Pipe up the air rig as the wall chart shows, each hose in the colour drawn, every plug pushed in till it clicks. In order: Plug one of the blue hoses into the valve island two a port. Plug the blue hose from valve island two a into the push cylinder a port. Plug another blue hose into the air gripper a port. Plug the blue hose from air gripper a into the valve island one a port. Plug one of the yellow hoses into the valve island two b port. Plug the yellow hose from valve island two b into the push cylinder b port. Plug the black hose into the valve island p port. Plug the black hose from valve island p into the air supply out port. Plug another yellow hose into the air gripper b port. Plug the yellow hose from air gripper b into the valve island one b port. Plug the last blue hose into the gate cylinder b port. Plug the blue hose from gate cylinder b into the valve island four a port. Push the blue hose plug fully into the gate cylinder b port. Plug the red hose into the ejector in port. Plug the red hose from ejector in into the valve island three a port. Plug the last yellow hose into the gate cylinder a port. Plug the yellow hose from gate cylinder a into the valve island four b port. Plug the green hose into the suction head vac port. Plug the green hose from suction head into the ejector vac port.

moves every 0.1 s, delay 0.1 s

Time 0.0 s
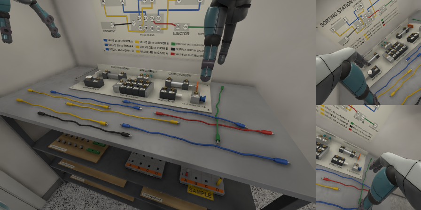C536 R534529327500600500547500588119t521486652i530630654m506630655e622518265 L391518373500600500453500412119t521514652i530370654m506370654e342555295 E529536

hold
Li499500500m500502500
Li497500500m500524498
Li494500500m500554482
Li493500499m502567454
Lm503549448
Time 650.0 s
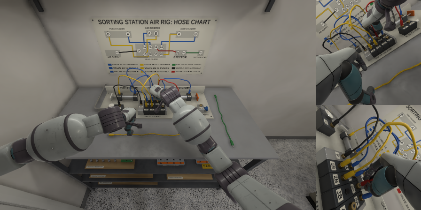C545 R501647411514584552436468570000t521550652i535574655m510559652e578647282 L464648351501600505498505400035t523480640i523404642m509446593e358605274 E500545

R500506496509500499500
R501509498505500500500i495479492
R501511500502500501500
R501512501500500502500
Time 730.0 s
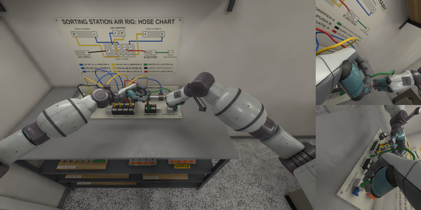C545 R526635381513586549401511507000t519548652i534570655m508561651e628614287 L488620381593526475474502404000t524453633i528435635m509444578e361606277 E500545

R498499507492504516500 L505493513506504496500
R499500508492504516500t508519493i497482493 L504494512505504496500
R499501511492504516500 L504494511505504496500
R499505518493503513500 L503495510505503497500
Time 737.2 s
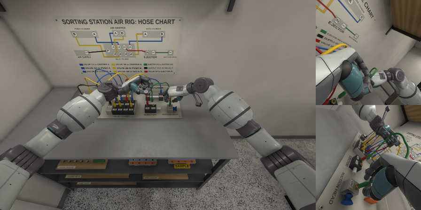C545 R521645402485591540403479513022t522537654i534578654m509580655e617623289 L491614391592520468464521409000t524453634i528435636m509444578e378618286 E500545

Rm500499500
hold
hold
hold
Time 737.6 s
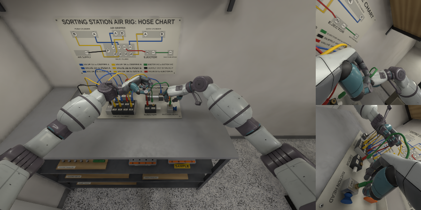C545 R522645402486591540403480513021t522537654i534578654m509578655e617622290 L491614391592520468464521409000t524453634i528435636m509444578e377618286 E500545

hold
R500502500
hold
hold
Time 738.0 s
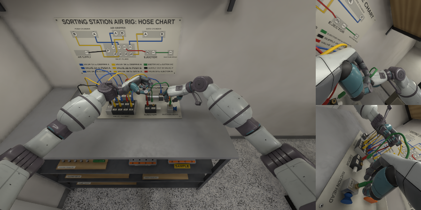C545 R522645402486591540403480513021t522537654i534578654m509578655e617622290 L491614391592520468464521409000t524453634i528435636m509444578e378618286 E500545

hold
hold
hold
hold
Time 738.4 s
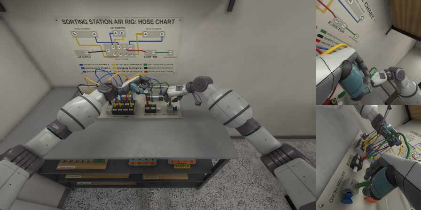C545 R522645402486591540403480513021t522537654i534578654m509578655e617622290 L491615391592520468464521409000t524453634i528435636m509444578e378618286 E500545

Rt500502500m500498500
R500500500t500506500i500496500m500495500
Ri500495500m500495500
Rt500506500m500494500
Rt500506500i500495500m500494500
Rt500506500i500495500m500494500
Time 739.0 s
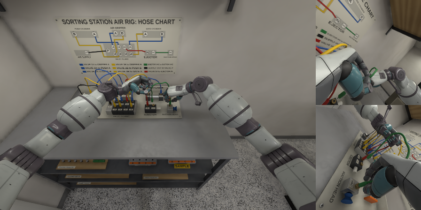C545 R522645402486591540403480513010t522543654i534574655m509573655e617622290 L491615391592520468464521409000t524453634i528435636m509444578e377618286 E500545

Rt500500499i499500500m500494500
Rt500505498i499497499m500498499
Rt501517494i498492497m499495496
Rt503528490i498486495m499491494
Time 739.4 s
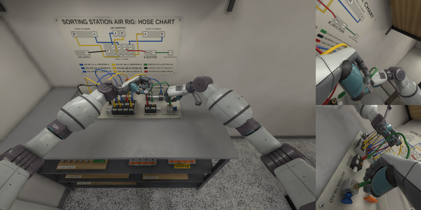C545 R522645402486591540403480513005t521545654i534573655m509566655e617622290 L491615391592520468464520409000t524453634i528435636m509444578e377618286 E500545

Rt504531487i497483494m499489494
Rt506527489i496482493
Rt505526489i496483494
Rt504520492i497486495m499495498
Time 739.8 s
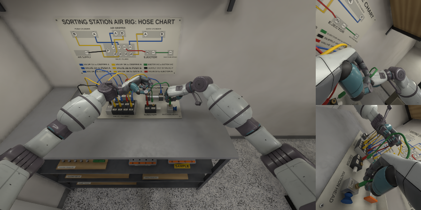C545 R522645402486591540403480513000t520551652i534573655m509562651e617622290 L491615391592520468464521409000t524453634i528435636m509444578e377618286 E500545

Rt503513496i499489497m499498500
Rt504516494i498488496m499497499
Rt504519492i497486495m499495497
R500501500t504523490i497485494m500493496
Rt505526489i497483494m500492496
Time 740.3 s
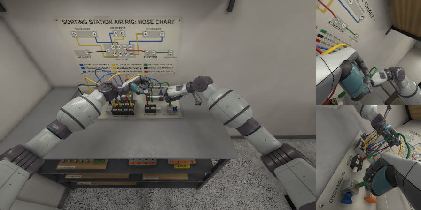C545 R522645402486591540403480513000t520551652i534573655m508563652e617622290 L491615391592520468464520409000t524453634i528435636m509444578e378618286 E500545

Rt505528488i496482493m499491496
hold
Rm499491495
hold
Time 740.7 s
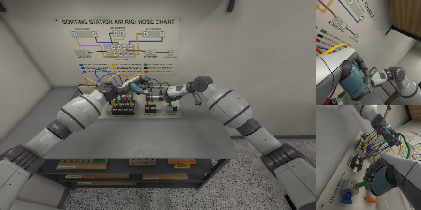C545 R522645402486591539403480513000t519552652i534573655m508562652e617622290 L491615391592520468464520409000t524453634i528435636m509444578e378618286 E500545

hold
hold
hold
hold
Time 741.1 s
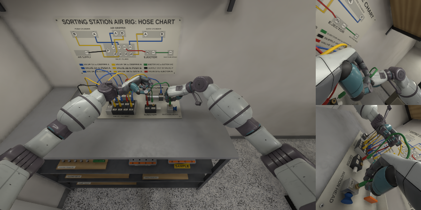C545 R522645402486591539403480513000t520552652i534573655m509562652e617622290 L491615391592520468464521409000t524453634i528435636m509444578e377618286 E500545

hold
R502504501499500504500t506529487i497480493m498490495
R504506501498500508500t506531486i497480492m498490494
R505508501497500508500i496479492m499489494
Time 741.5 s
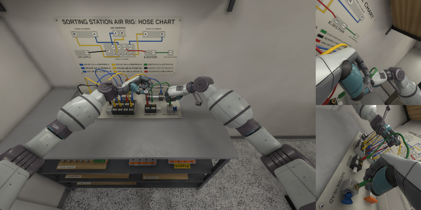C545 R522645402483591539404476513000t520552652i535574656m508562652e617622290 L491614391592520468464521409000t524453634i528435636m509444578e378618286 E500545

R503511502497500505500t506530486
R502513503497500503500
R502514502497500503500
R501514501
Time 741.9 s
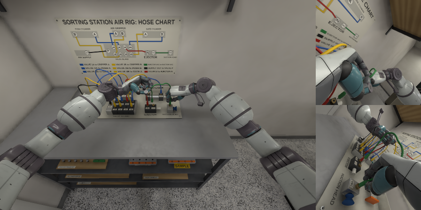C545 R523646403476590536406469514000t521553652i535574656m511563652e617624289 L491615391592520468464521409000t524453634i528435636m509444578e378619286 E500545

R500514501498500500500m496488494
R500513501
hold
Rt506530486
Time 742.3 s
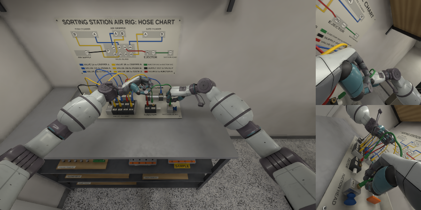C545 R523647403474590534406468514000t520553652i535574656m508562652e616625288 L491615391592520468464520409000t524453634i528435636m509444578e378619286 E500545

hold
hold
hold
hold
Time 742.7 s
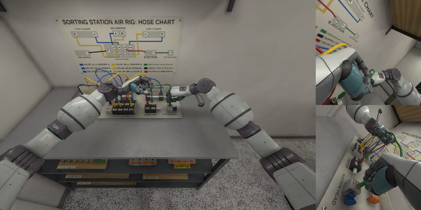C545 R523647403474590534406468514000t520553652i535574656m508562652e616625288 L491615391592520468464520409000t524453634i528435636m509444578e378619286 E500545

hold
hold
R500504502
R500499502t505523489i496482493m500493495
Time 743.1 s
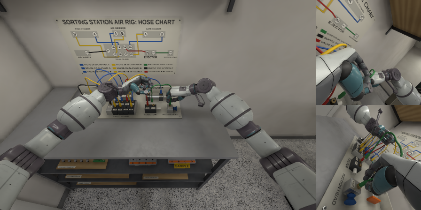C545 R523647403474590534406468514000t520553652i535574656m508562652e616625288 L491615391592520468464521409000t524453634i528435636m509444578e378619286 E500545

R499498502t503504497i498494497m501506500
Rt502485501i500507499m501515501
Rt501481501i499509499m500516502
Rt501479502i500509500m500519503
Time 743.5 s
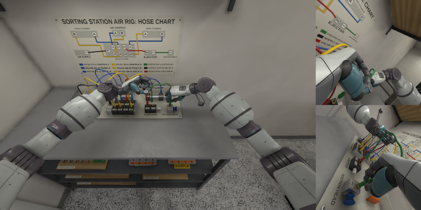C545 R523646402475591534406469514007t521547652i534576655m509571652e617624288 L491614391592520468464521409000t524453634i528435636m509444578e377618285 E500545

Rt500489501i499504500m500514502
Rt500497500m500510501
Rt500501500
R500500498m500501500
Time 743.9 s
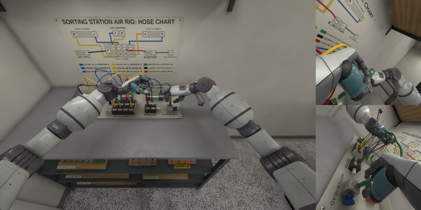C545 R523646403475591534406469514033t522532653i534583655m509588655e616624288 L491614391592520468464521409000t524453634i528435636m509444578e377618286 E500545

R496494489m500499500
R492486478500499500500m500497500
R489479469500496500500m500496500
R489476465500493500500m500495500
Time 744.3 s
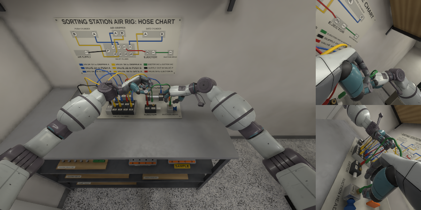C545 R521642397475590534406469513032t522533653i533583655m509587655e618624286 L491614391592520468464521409000t524453634i528435636m509444578e377618285 E500545

R490478468502490499500
R493482475506489497500
R495487482509488495500 L500501495
R496489486511488495500 L500501490
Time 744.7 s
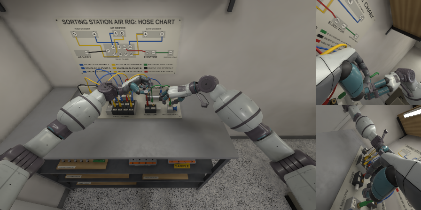C545 R517633385473589537404471499030t522533653i533583655m509583655e623622284 L491614391592520468464521409000t524453634i528435636m509444578e377618286 E500545

R497490488511488495500 L500501486
R497490488511488495500 L500500486
R497490488512488494500 L500499486
R497491489512488494500 L500501487
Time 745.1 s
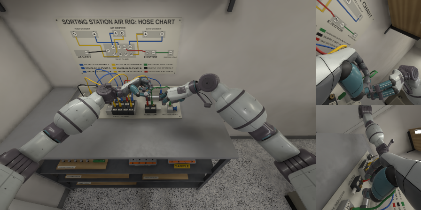C545 R516628380473584547404481478030t522533653i533583655m509583655e625620284 L491614385593521468464521409000t524453634i528435636m509444578e375619282 E500545

R498492490510489495500 L500501488
R498493491509491496500 L500500489
R499494493507493497500 L500500490
R499495494506494497500 L500501492
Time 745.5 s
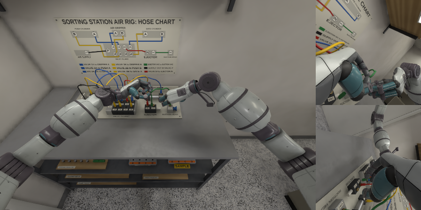C545 R515625376471578555407492463030t522533653i533583655m509583655e628617284 L491614380593520468464521409000t524453634i528435636m509444578e372619278 E500545

L500500495
R499499499
hold
hold
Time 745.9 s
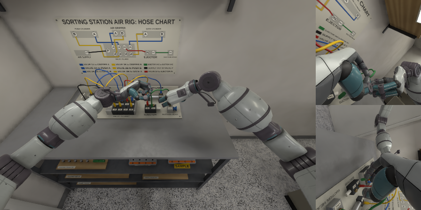C545 R515623375470576557409496459030t522533653i533583655m509583655e628617284 L491614378592520468464520409000t524453634i528435636m509444578e371619277 E500545

hold
hold
hold
hold
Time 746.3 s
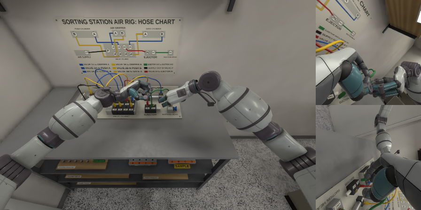C545 R515623375470577557409495459030t522533653i533583655m509583655e628617284 L491614378592520468464520409000t524453634i528435636m509444578e371619277 E500545

R488505498501500500500t500499500i500501500m500501500
R476510497503500500500t500497500i500503500m500503500
R466514495504500500500
R464515497505500500500
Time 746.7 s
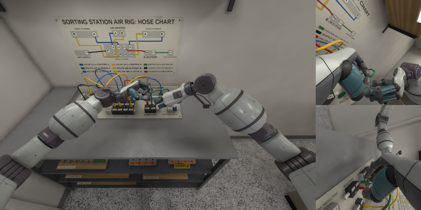C545 R508626375470575559409496459033t521531653i533585655m509585655e626619285 L491615378592520468464520409000t524453634i528435636m509444578e371619277 E500545

R465517504505500500500
R470519512
R478518520
R486516523501500500500
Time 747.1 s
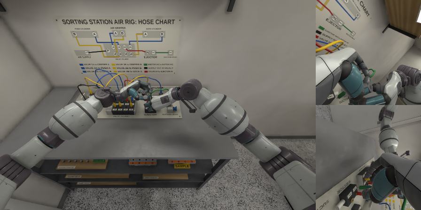C545 R495633378471572563409498459035t521530653i533586655m509586655e616624288 L491614378592520468464521409000t524453634i528435636m509444578e371619277 E500545

R491512521
R494509515
R497505507
R499502502 Lt504478487i505521485
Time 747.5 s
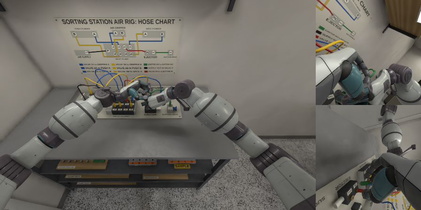C545 R491638385470572563409499459035t521530653i533586655m509586655e610626292 L491614378592520468464520409000t524453634i528435636m509444578e371619277 E500545

Lt503482489i504517488m500500499
Lt502486492i503514491m500499498
Lt502488494i502511493m500500499
Rm500499499
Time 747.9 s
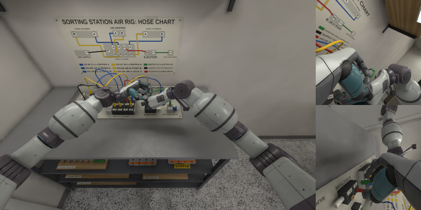C545 R491638385470572563409499459035t521530653i533586655m509586655e609626292 L491614378592520468464520409000t524453634i528435636m509443577e371619277 E500545

Lm500501501
hold
Rm501500500 Lm500500501
hold
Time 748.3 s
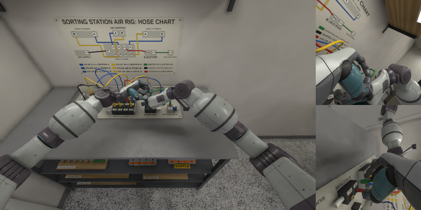C545 R491638385470572563409499459035t521530653i533586655m509585654e609626292 L491614378592520468464520409000t525453634i530435636m509444578e371619277 E500545

hold
Rm500501500
hold
hold
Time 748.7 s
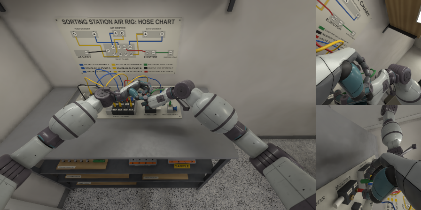C545 R491638385470572563409499459035t521530653i533586655m510585654e609626292 L491614378592520468464520409000t525453634i530435636m509444578e371619277 E500545

Rm499501501
Rt500501500i500499500m499500501
R499500500497500500500t500504500i500495500m500496500
R498501500495500500500m500494500
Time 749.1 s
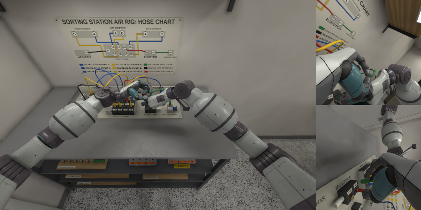C545 R491638385470572563409499459035t521530653i533585655m509586655e609626292 L491614378592520468464520409000t525453634i530435636m509444578e371619277 E500545

Rt500504500i500495500m500494500
Rt500504500i500495500m500495500 Lt501486492i500514491
Ri500495500m500494500 Lt501484490i501516489
Rt500503500i500495500m500494500 Lt502481489i502518488
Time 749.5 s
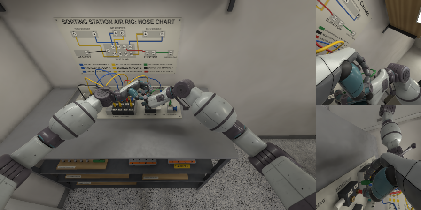C545 R490638385470574560409497458023t522536653i533579655m509579655e609626293 L491614379592520468464520409000t525453634i530435636m509444578e371619277 E500545

Rt500503500i500495500m500495500 Lt502479488i502520486
R499499501t500504500i500495500m500494500 Lt504477486i505521484
Rt500504500i500495500m500494500 Lt504476485i505522483
Rt500504500i500494500m500494500
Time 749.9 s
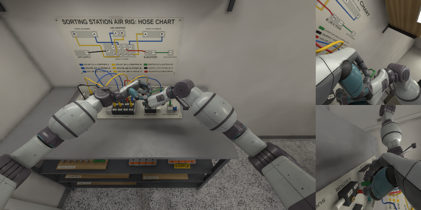C545 R490638385470574560409497458012t522539653i534573655m509572655e608626293 L491614379592521468464520409000t524453634i528435636m509444578e371619277 E500545

Rt500504500i500494500m500494500
Rt500503499i500498499m500499499
Rt501512496i499495497m500496497
Rt503520493i498491496m499494496
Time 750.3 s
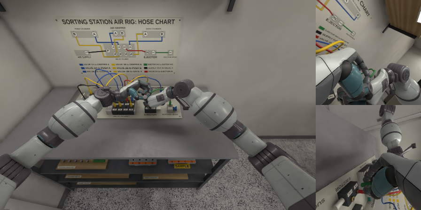C545 R490638385470574560409497458006t521541653i534570655m509566654e608626293 L491614379592521467463520409000t524452634i528435636m509444578e371619277 E500545

Rt503522492i497489495m499493496
Ri497486495m499495498
Rt505518494i496484494
Rm500498500
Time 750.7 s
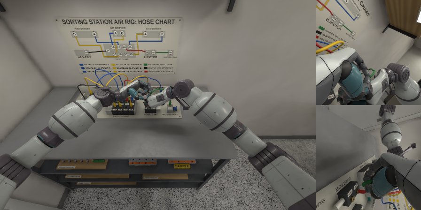C545 R490638385470574560409497458000t519547651i534571655m508561651e608626293 L491614379592521468463520409000t524452634i528435636m509444578e371619277 E500545

Ri496483494
Rt506518494i497482493
hold
hold
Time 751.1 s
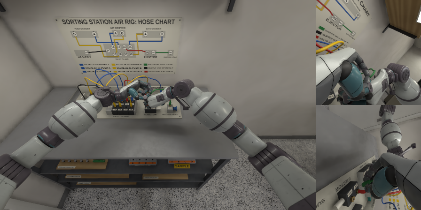C545 R490638385470574560409497458000t519547652i534571655m508561652e608626293 L491614379592521467463520409000t524452634i528435636m509444578e371619277 E500545

L500500500500500500500
Rt507519493i495482493m500497499
hold
R500500500
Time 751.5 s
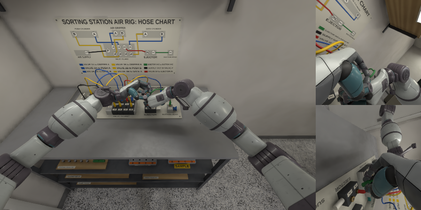C545 R490638385470574560409497458000t519547652i534571655m508561652e608626293 L491614379592521467463520409000t524452634i528435636m509444578e371619277 E500545

Ri496481492m500498499
L500500500
hold
Rt508520493m500499500
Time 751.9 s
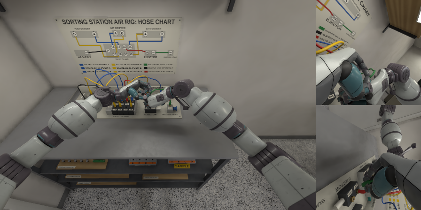C545 R490638385470574560409497458000t519547652i535570655m509560652e608626293 L491614379592521467463520409000t524452634i528435636m509444578e371619277 E500545

hold
L500500500
hold
hold
Rt509520493i495480492
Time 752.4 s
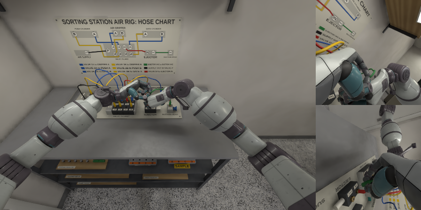C545 R490638385470574560409497459000t520547652i535570655m509561653e608625293 L490614379592521467463520409000t524452634i528435636m509444578e371619277 E500545

Lt504478486i505521484m500500501
L501501499t502489494i502509493m500501504
L502501499t499510504i498486503m500503509
Lt498524506i495471505m500501508
